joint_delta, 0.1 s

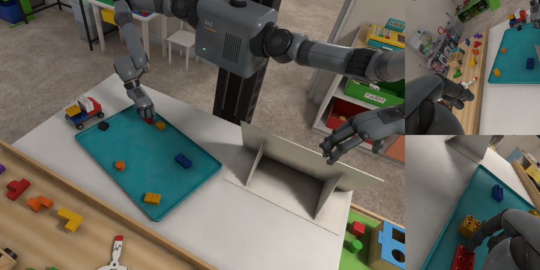R joints 35 85 -60 135 86 -36 -26, 412 -152 787, 1 3 -100, 23 97 3, 26, tips 16 17 123, 26 76 125, 6 44 73, -13 40 66. L joints 41 99 -7 68 123 -104 -51, 461 560 1161, 0 0 -100, -62 78 0, 96, tips 17 13 122, 29 -106 123, 6 -107 125, -18 -107 121. Torso joints 579. Base. Camera 1008 502 1607, -59 -36 -72, -59 80 8

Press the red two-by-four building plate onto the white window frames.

R501499500499500499501483t501507499i500493499m500500497r500500498 L502499499499498499500500 B500500500
